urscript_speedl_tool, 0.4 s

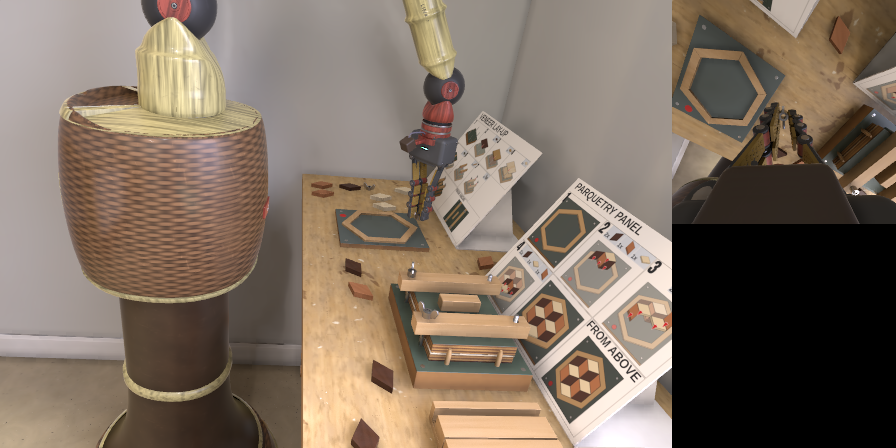R 236 432 1011, 1 100 1, 64 1 -76, 13. Base. Camera 556, 4 43 90, 100 -10 0

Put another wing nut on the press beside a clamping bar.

speedl(in_tool([-0.053, 0.234, -0.033, -0.01, 0.00, 0.57]), a=5)
rq_move(255)
set_base([0.000, 0.000, 0.000])
